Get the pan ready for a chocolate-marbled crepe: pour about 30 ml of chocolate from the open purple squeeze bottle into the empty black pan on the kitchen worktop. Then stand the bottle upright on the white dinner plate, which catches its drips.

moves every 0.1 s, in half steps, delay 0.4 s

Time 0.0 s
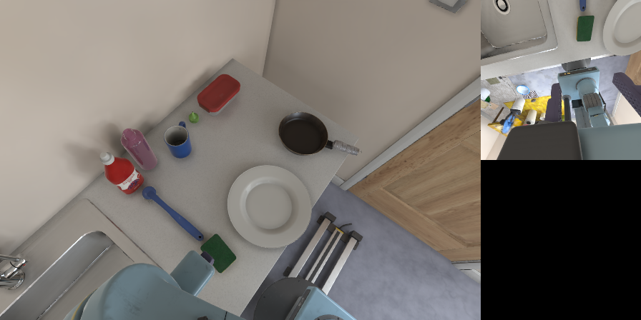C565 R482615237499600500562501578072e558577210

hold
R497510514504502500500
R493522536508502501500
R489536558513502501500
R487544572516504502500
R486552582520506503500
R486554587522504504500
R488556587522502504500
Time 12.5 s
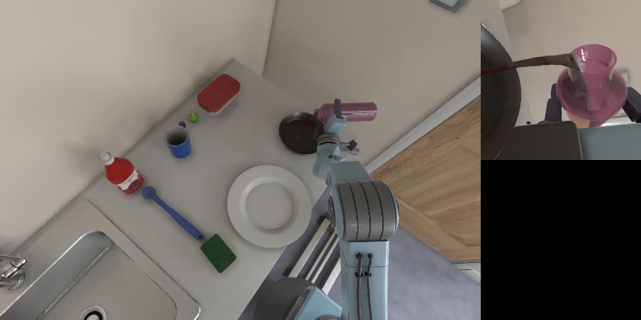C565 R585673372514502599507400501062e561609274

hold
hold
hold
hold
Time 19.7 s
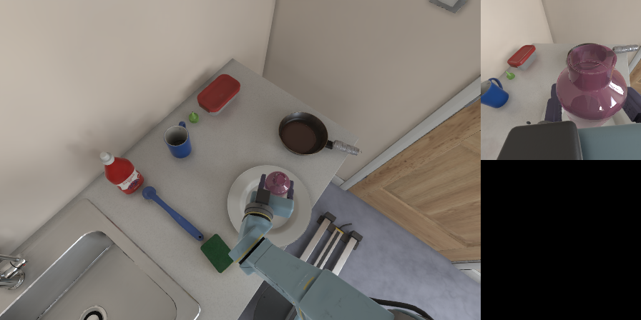C565 R527658308523526594597500476062e551581224

R500536500
R501534498
R501528498e488510521
R500520500e491508518
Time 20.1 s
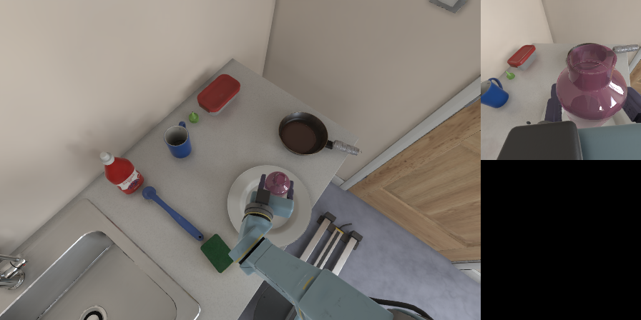C565 R527659307523526594597500476062e550582224

R502512501
hold
hold
hold
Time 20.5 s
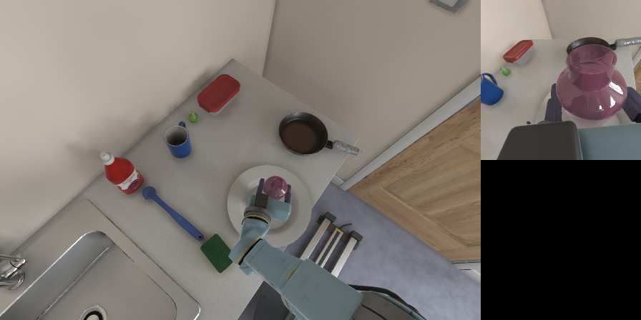C565 R527666307523526594597500476062e546585229

hold
hold
hold
R500498500500500500510
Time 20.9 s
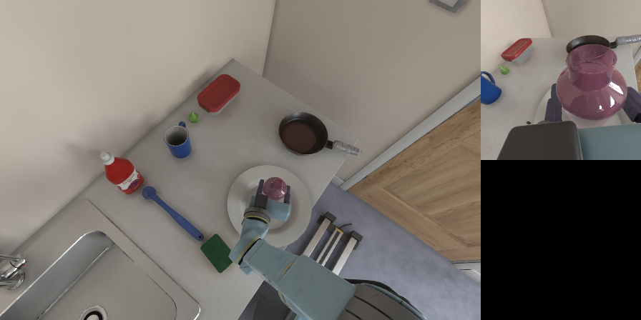C565 R527668308523526594597500476062e545585230

hold
hold
hold
hold
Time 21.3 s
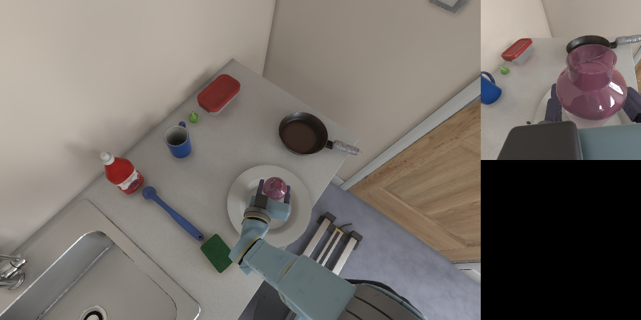C565 R527668308523526594597500476062e545585230

R496502500
R492502499
R489496483
R488486459
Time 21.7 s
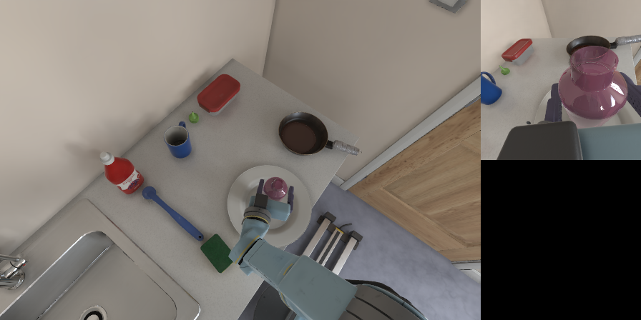C565 R527668308523526594597500476072e545585230

R484478436
R482472425
R484458430
R486448441
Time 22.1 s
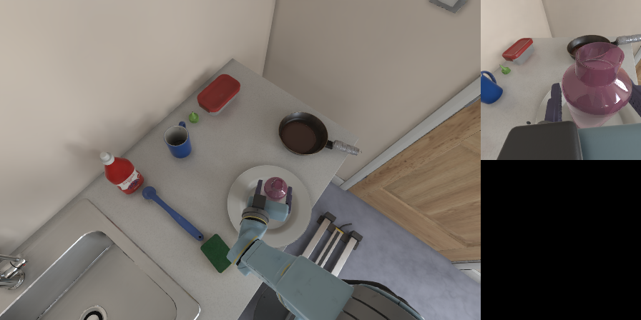C565 R526668306523526594597500476072e545585229

R489448455
R492456471
R497472486
R500488496
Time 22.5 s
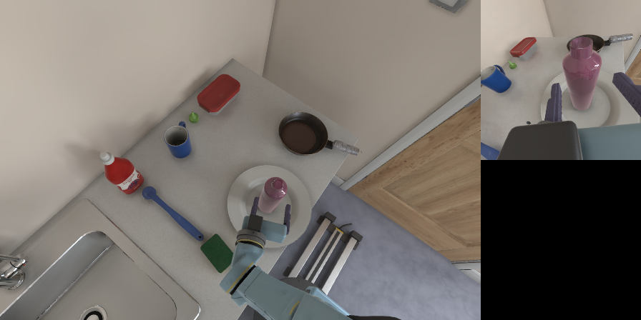C565 R522661292523526594597500477072e549581219

hold
R499500502
hold
hold
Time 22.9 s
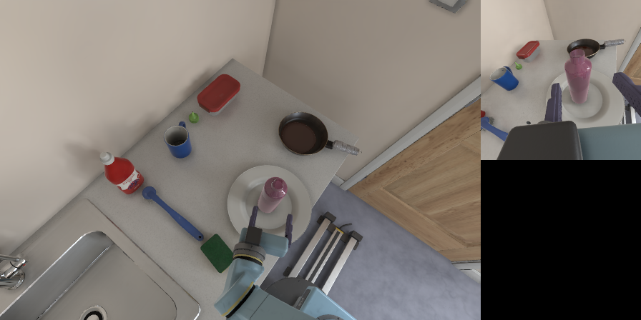C565 R520652284523526594597500477072e557578212

hold
hold
hold
hold
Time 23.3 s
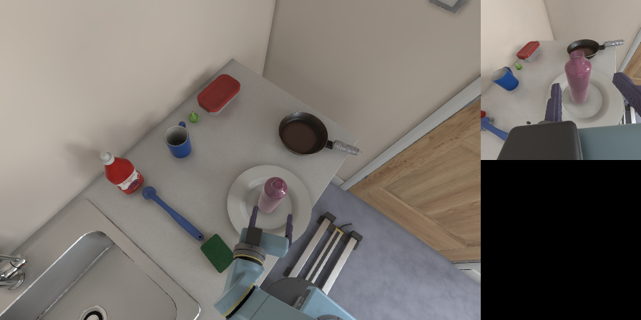C565 R520652284523526594597500476072e557578212

hold
hold
hold
hold
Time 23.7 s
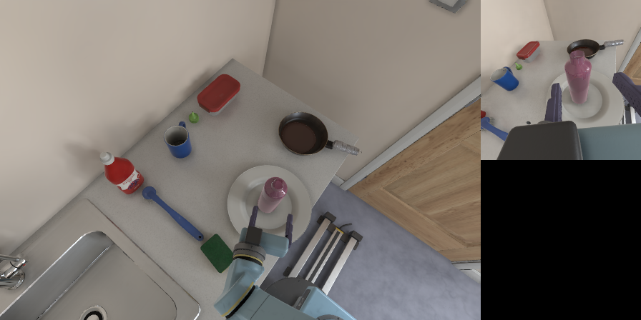C565 R520652284523526594597500476072e557578212

hold
hold
hold
hold
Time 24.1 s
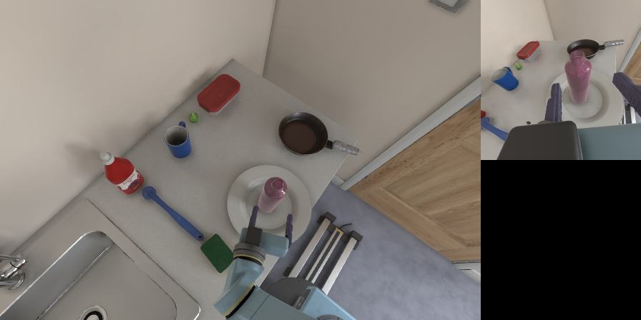C565 R520652284523526594597500476072e557578212

hold
hold
hold
hold
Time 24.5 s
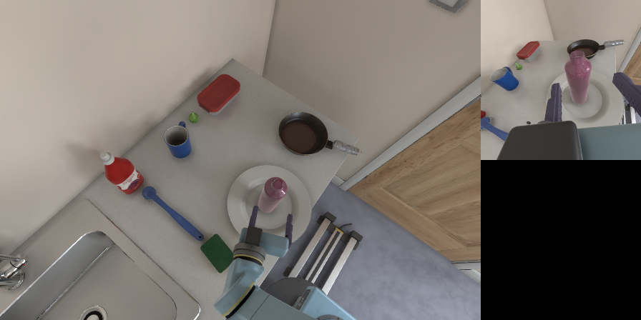C565 R520652284523526594597500476072e557578212

done
